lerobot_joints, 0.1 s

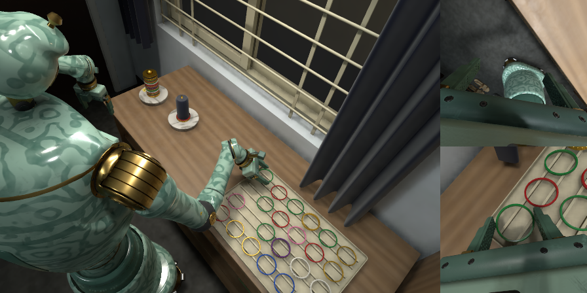R joints 22 18 -10 80 3 -96 -72, 512 -453 49, 26 -68 -68, -93 -36 0, 67. L joints 80 60 -91 115 102 -94 95, 423 279 165, 1 0 -100, 17 -98 0, 110. Torso joints 319. Base. Camera -132 -501 980, 58 23 -78, 42 -90 5
{"right_j1.pos": 21.9, "right_j2.pos": 17.9, "right_j3.pos": -9.9, "right_j4.pos": 80.0, "right_j5.pos": 3.2, "right_j6.pos": -96.3, "right_j7.pos": -72.3, "right_grip.pos": 61, "left_j1.pos": 79.9, "left_j2.pos": 59.9, "left_j3.pos": -91.2, "left_j4.pos": 114.6, "left_j5.pos": 102.5, "left_j6.pos": -94.0, "left_j7.pos": 94.5, "left_grip.pos": 100, "t1.pos": 319.4, "forward.pos": 0.0, "left.pos": 0.0, "turn_left.pos": 0.0}

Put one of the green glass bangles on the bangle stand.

{"right_j1.pos": 21.7, "right_j2.pos": 19.0, "right_j3.pos": -10.9, "right_j4.pos": 88.5, "right_j5.pos": 7.4, "right_j6.pos": -98.8, "right_j7.pos": -79.7, "right_grip.pos": 58, "left_j1.pos": 79.9, "left_j2.pos": 59.9, "left_j3.pos": -91.2, "left_j4.pos": 114.5, "left_j5.pos": 102.5, "left_j6.pos": -93.9, "left_j7.pos": 94.4, "left_grip.pos": 100, "t1.pos": 319.4, "forward.pos": 0.0, "left.pos": 0.0, "turn_left.pos": 0.0}
